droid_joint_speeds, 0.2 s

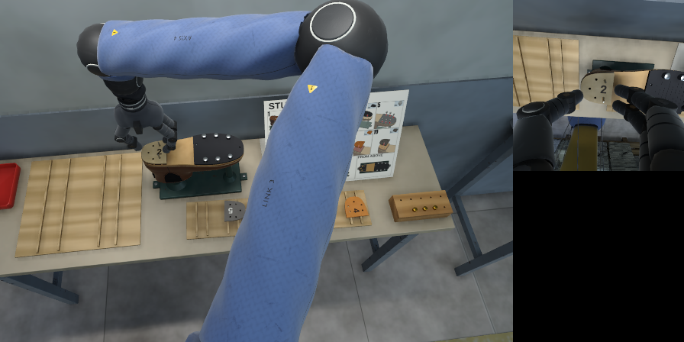R joints 111 29 -118 106 -69 13 -105, 748 -122 1032, 0 0 -100, 0 -100 0, 52, tips 0 -38 177, 15 36 178, -15 36 178. Torso joints 758. Base. Camera 197 -319 1898, 45 -7 -89, -12 -99 2

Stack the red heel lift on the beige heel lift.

[0.00, 0.04, 0.01, 0.04, -0.01, -0.01, 0.09, 0.66, 0.000, 0.000, 0.000, 0.000, 0.000, 0.000, 0.000, 0.000, 0.000, 0.000, 0.000, 0.000, 0.00]
